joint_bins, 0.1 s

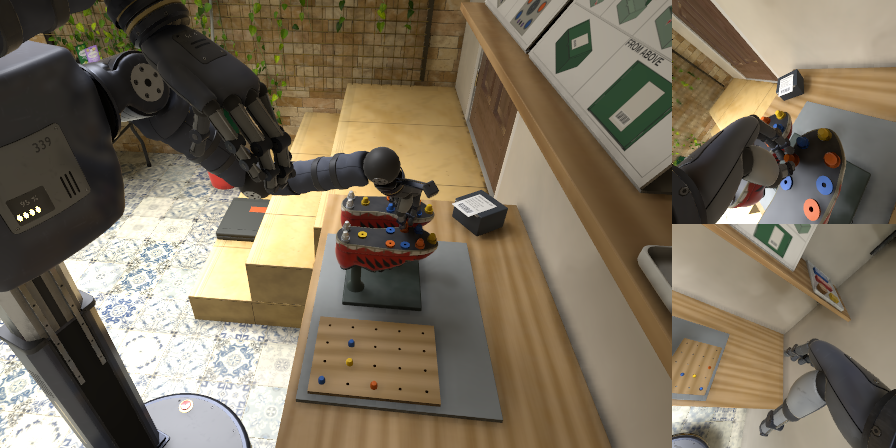R joints 120 10 -78 101 -95 102 -91, 438 55 613, 0 0 -100, 100 0 0, 96, tips 15 -12 123, 21 106 124, 4 106 125, -13 107 122, -28 104 102. L joints 18 33 4 92 -4 -100 68, 503 529 223, 0 0 -100, -17 -99 0, 7, tips 15 -35 124, 24 -57 126, 6 -57 125, -10 -42 57, -22 -41 52. Torso joints 874. Base. Camera 718 -269 843, -35 71 -61, 89 45 0

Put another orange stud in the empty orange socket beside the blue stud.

128 128 128 128 128 128 128 255 128 128 128 128 128 128 128 128 128 128 128 128 128 128 128 128 128 128 127 128 128 128 0 128 128 128 128 128 128 128 128 128 128 128 128 128 128 128 128 128 128 128
